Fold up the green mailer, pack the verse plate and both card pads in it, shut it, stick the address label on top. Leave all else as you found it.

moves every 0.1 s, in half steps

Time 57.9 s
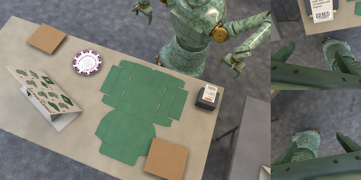C566 R522813529499600500430500571110e492773593 L650807420501600500429500571110e700738470

hold
hold
L500500496500498504500
L499502487497496508500e519518493
R502498501 L498502477496494514500e530532486
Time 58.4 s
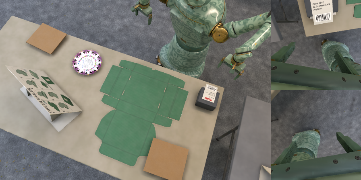C566 R522814529499600500430500571110e492773593 L650808418497600499428498569110e701739469

L496504469496494521500e539546480
L493508462496492526500e545560474
L487512454495490530500e547574463
L478514446494490532500e545584455
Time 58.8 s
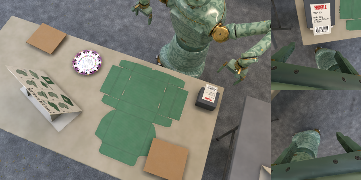C566 R522813529499600500430500571110e492773593 L647810409477597495425486565110e710751464

L467516439495490535500e537594445
L454518438495490537500e526604436
L438516437498492537500e511608426
L420510435496496536500e491604416
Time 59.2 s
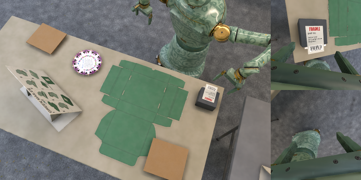C566 R522813529499600500430500571110e492773593 L636813396453588491428468561110e716773450

L400504437495498535500e469598410
L382494444494502532500e450582407
L366482453495504527500e431564404
L355468463491506525500
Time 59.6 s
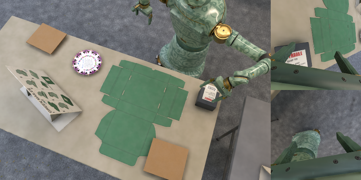C566 R522813529499600500430500571110e493773593 L610812384436576490437455564110e706790430

Re502500501 L345452475487508520500e401526414
L346438490484508518500e394502424
L347424503479508515500e390478438
L357420513478508512500e393466452
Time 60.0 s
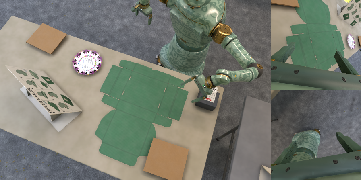C566 R522813529499600500430499571110e492773593 L577799382427567486447458573110e684792413

L368412525475506510500e398448466
L383414532474504507500e409444480
L397414536474504507500e414438490
L414424538475504506500e427444499
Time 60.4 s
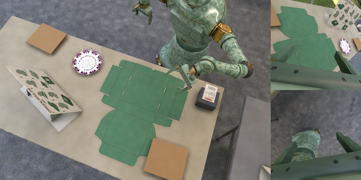C566 R522813529499600500430499571110e492773593 L556783387424561478451468581110e663780408

L431432534478502505500e443448504
L445442531481502504500e454456509
L461454525485502505500e469468509
L475470517488500504500e481476507
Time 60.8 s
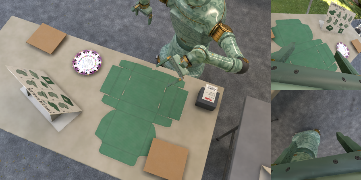C566 R522813529499600500430500571110e492773593 L542770394422555471453479586110e652771409

L489484510
L497492505
hold
hold
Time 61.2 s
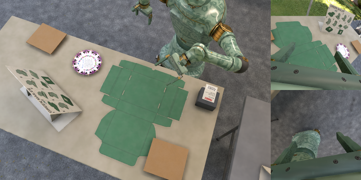C566 R522813529499600500430500571110e492773593 L541769394422554469453480586110e651769410

hold
hold
hold
L503498502
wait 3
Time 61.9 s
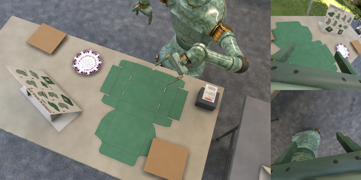C566 R522813529499600500430500571110e492773593 L542769394421554469453480586110e651769410

hold
R502490501e504488505 L502486504e495502497
R503472502499500502500e510470506 L504468505e488504500
R505456503e514456509 L507450504499500502500e483500501
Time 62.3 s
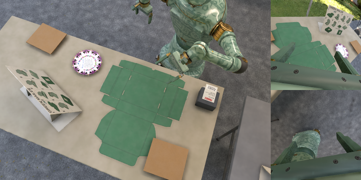C566 R522810529499600499430499571110e494770593 L542764395421554470453480586110e650769410

R502448504e514452509 L506446502e481490504
R502452501e515450507 L502452501e483484508
R500462500e511456505 L498466499e483486508
R498476499e508464505 L496482495501500498500e486490508
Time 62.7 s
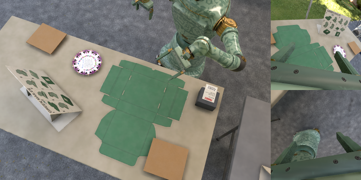C566 R523800529499600500430499571110e496760595 L542755395421553470453480586110e646767411

R497490498500500500500e505478503 L496494495e488502504
L498502499e493508500
hold
hold
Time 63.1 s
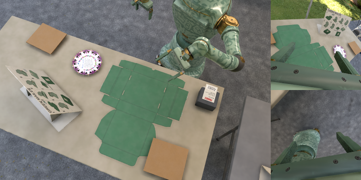C566 R522800529499600500430499571110e497757595 L541756394422554470453480586110e645767411

hold
hold
B501498503
L500498500 B504494507
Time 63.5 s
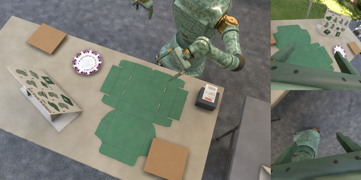C566 R522800528499600500429499571110e497757595 L542755394422554469453480586110e645767412

B507490512
B510486516
B512482520
B514479524
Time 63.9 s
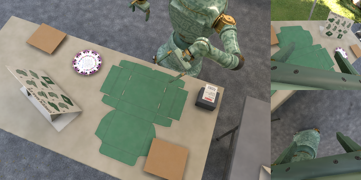C566 R515800524499600500426499567110e488757590 L542755391423554465448480583110e644767413

B517477528
B519474531
B520471533
B521470535
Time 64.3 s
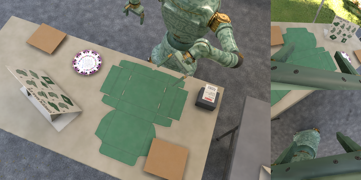C566 R505800515499600500420499560110e473757579 L544755385427554458441480578110e644767417

B523469537
B523468537
B523468537
B522469536
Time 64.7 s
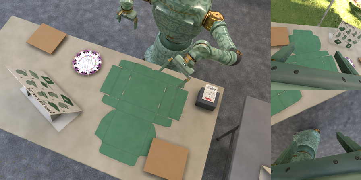C566 R494800504499600499414499551110e455757563 L547755379432554451433480572110e643767421

B521470535
B520473533
B519474531
B516477527
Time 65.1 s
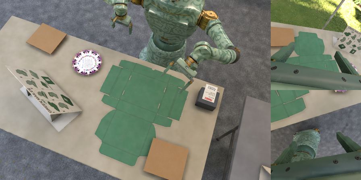C566 R485800492499600499409499542110e440757548 L550755373437554444426480565110e641767424

B514480523
R503498502500500500500 B512483520
B509486516
B506490511
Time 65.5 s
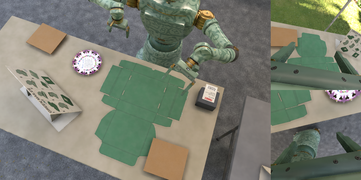C566 R481800486499600500407499537110e432757537 L552755370440554441423480561110e640767427

B504495506
hold
hold
hold
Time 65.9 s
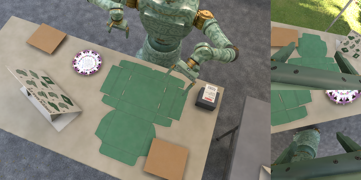C566 R481800485499600499407499537110e431757535 L553755370440554441423480560110e640767427

R499498502
hold
hold
hold
R505506492497500501500 L500514507501498498500
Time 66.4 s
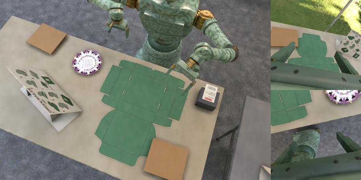C566 R481800485499600499407499537110e431757536 L552755370440554441423480560110e640767427

R509516478494500501495 L501532517503498495495
R519530458491500504500 L501562529509496489500
R527540442488500504476 L498586541513494487475
R529546431487500506500 L499602547514492485500
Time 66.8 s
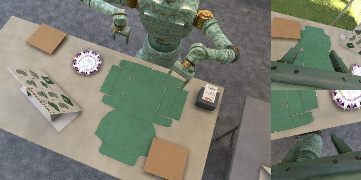C566 R485807475496600493407499537081e432758527 L552770377447562442419482556080e642770427

R532548428485500505474 L500606549513492482475
R533548426482500505500 L500608552515494481500
R533550426482500505475 L500608552516494482475
R533550426482500505500 L500608552515492484500
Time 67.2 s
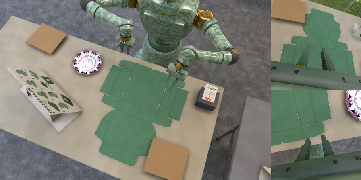C566 R492818459492598483407499537030e436761512 L552794387458574447414487550030e644774427

R533550426482500505478 L500606552515492484477
R533548426482500505500 L500606552516492482500
R533548426482500505495 L500606552516492482495
R533548426483500504500 L500606552515492484500
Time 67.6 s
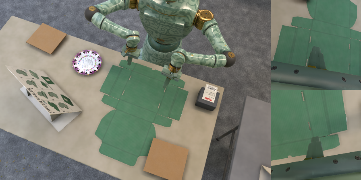C566 R498828443488595472407499538000e443767498 L552816398471583453410493543000e641779425

R533548429483500504500 L500604552515492484500
R530544434483500504500 L501594548512494484500
R525538442485500505500 L500580540511496486500
R518526460488500504500 L501556529508496491500
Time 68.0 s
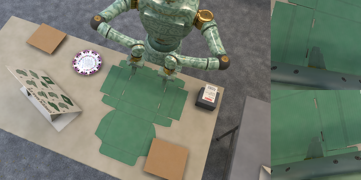C566 R504837430484592463407499538000e451775487 L552835407482590459408499539000e635785424

R512514477 L500536519506496494500
R505506489 L501514510
hold
hold
hold
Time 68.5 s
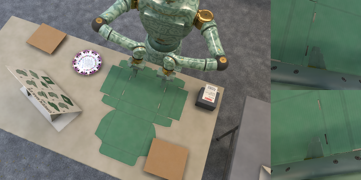C566 R505839428484591461407500538000e453777485 L552839409484591461407500537000e633787424

hold
hold
R499498502 L499500502
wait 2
L500498500
hold
R501502503 L500502500
R499522502 L499526502
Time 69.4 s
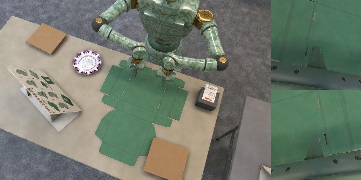C566 R505839428484591461407500538000e453777486 L552839408484591461407500537000e633787424

R497544501 L496548502
R496548500 L496548502
R497534501497498501500 L499534502
R501524503 L501524503500500500500
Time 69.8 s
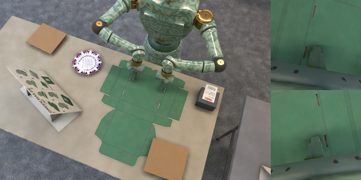C566 R504847427484591461407500537000e453783485 L551848409484591461407500537000e632793424

R502518501 L501518503
R500510500 L500510500
L500506500
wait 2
R494508501 L494506501
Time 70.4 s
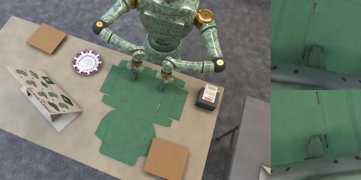C566 R504849428484590460407500537000e453784486 L551850409484590461407500538000e632794424

R486508500 L486508500
R472508499 L472510499
R459510498 L461510499
R454510497 L455510500
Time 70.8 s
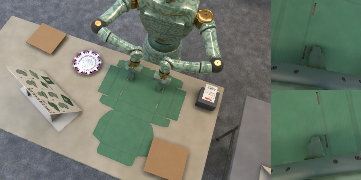C566 R500849428484590460407500537000e450785488 L547850408484590460407500537000e627794424

R454508497 L455510500
R465508499 L467510500
R477508499 L476510501
hold
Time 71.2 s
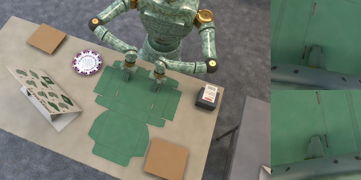C566 R493849427484590460407500537000e446785492 L540850408485590460407501537000e620795423

R494508498
hold
hold
R496500500 L497502501
R496488500 L496490500
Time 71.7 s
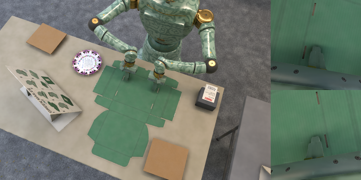C566 R492849427484590460407500537000e446785493 L540850408485590460407501537000e620794423

R492464497 L499468494
R486442491500500500510 L503446483500500500510
R462444474497500501500 L511450453
R436460455494500501518 L517472421499500502528
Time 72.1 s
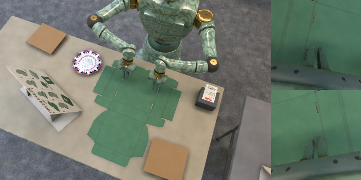C566 R488840425484590459407500537010e444780494 L540842403485591461407501538010e621790422

R421478445491498499500 L520488404497502505500
R416488442487496499519 L521490400493502507519
R416496442484496499500 L519492403492502509500e519506503
R417502440483498501513 L520496401489502510513
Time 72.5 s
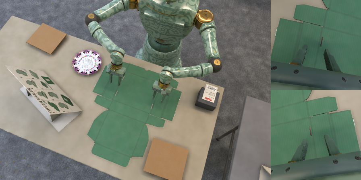C566 R471837413486587453406504535047e440783499 L544839383480589458408498539047e626791423

R415504439485498502500 L521498400489502510500
R419504442486496500500 L520496401489502510500
R424500447488498500500 L518494412489502510500
R433498456493500500500 L515496424490502508500
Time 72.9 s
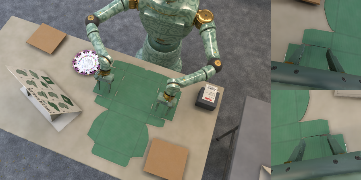C566 R454838400487582445406507533060e440787500 L548839363474584453409495541060e626794423

R455498469 L511496445493502507500
R474498481497500501500 L507496467495502504500
R489496491
R497498498 L499498497
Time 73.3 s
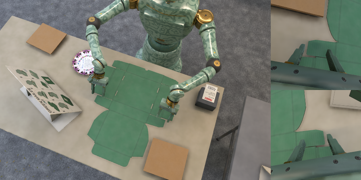C566 R447837396487582444406507532060e442788497 L550838354471582451409493542060e625794423

R499500502499500502500
hold
hold
R502524501 L502524504499500502500
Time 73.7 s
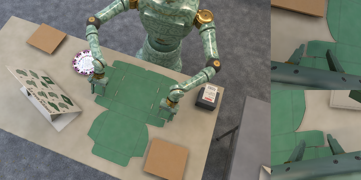C566 R447837396486581443406507532060e442788498 L550838354471582450409493542060e625795423

R502548501501500498500 L502546504
R502554501 L501552503
R502540501 L499538502
R503528502 L501528503
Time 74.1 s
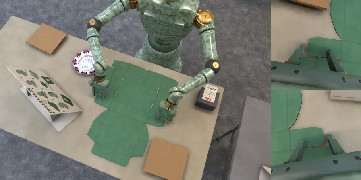C566 R447847396487582444406507532060e443793497 L550848355470582450410493542060e625799424

R504520500 L501520503
R508512498e504498493 L492510505
R515510495 L486510508
R521508492 L479510510
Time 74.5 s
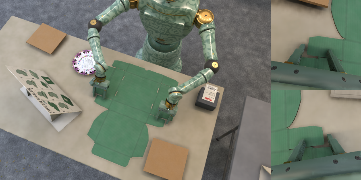C566 R447849395485581444406506533061e444793496 L550849355471581449409494542061e624800424

R528506489 L474508512
R523500491 L477502509
R513492494 L484492506e498490496
R515476495 L483476508
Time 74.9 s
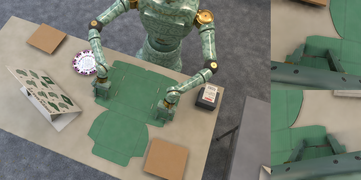C566 R449849395485582445406505533061e444793495 L548849355473582449409495541061e623800424

R518460495 L482460510
R522452495 L480454513
R508462498 L492462505
R497490501 L503490499
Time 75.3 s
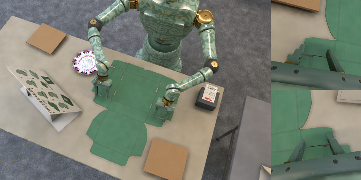C566 R452841394487582444406507533060e444790495 L545842357471581450409493542060e622796423

R487518506 L515516495
R479534510 L521534492
R479532510 L520532491
R489524507 L512526496
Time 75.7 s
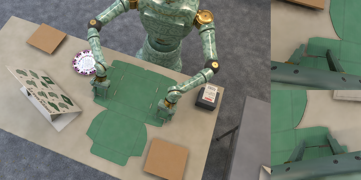C566 R449846395487582444406507532060e443793496 L548847355470582450410493542060e624799424

R498516503 L506516499
R502512501 L501514503
R503514499 L498512503
R512512496 L490508505
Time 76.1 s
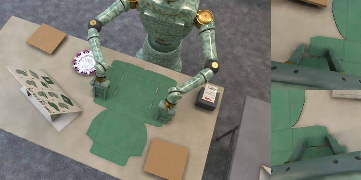C566 R448848395486581443406507532060e443794496 L549849355470581450410493542060e624800424

R519508493 L482504510502500501500
R520488494500498496500 L479484510504502505500
R514464497498496492500 L483458508505506508500
R517436496494492487500e489472510 L482432510506510513500
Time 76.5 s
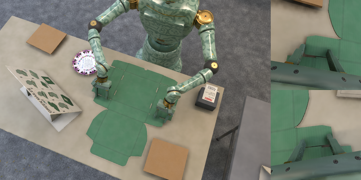C566 R451847394488582444405508532060e444793496 L546848356469581451410492543060e624799424

R529422495491486480500e489470510 L475422517509514520500
R546426487491482477500 L459426524510516525500
R561436479492482476500 L441436529510518525500
R573448475493486481500 L429448533507514519500e474484496
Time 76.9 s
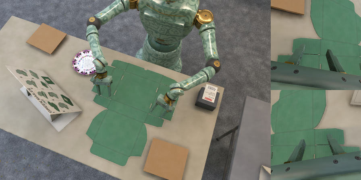C566 R460831391508578438405525519060e443788496 L537831361451578461418474552060e624795423

R576462473494492487484 L425462533504510512484
R579482469497496493500 L421482535
R578502466499498497469 L420502532501502503466
R570528468 L429528526
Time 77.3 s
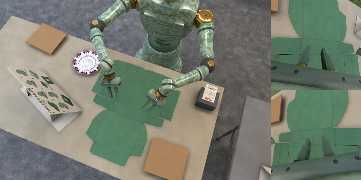C566 R477827385515576437406531515024e449788489 L521827367445576465422469555024e614793423

R562548473499500502496 L437550522500500500496
R549560479 L451560518
R538562484 L463562517
R525556490e522524488 L476558511
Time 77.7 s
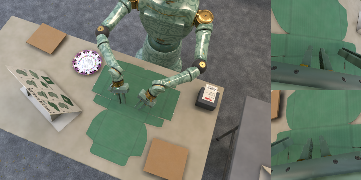C566 R487838379515576437406530515020e457793483 L510839371445576465422469555020e604799425

R517548496e516518494 L486552508
R509528501 L492530505
R503510502
L502498501
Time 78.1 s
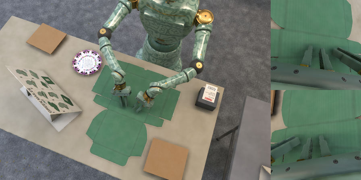C566 R489845379514576437406530515020e459796482 L507846372445576465422469555020e602802426

hold
hold
R500498500
R500492500 L502492501
R500484500 L502484501
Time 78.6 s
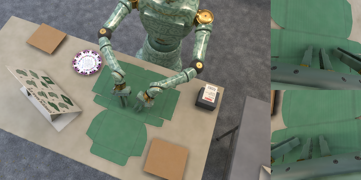C566 R489845379514576437406530515020e459796482 L508845372445576465422469555020e602802426

R499466502 L502466501
R498448503 L503448499
R495432504 L506430499
R492422505 L508420498e509456489
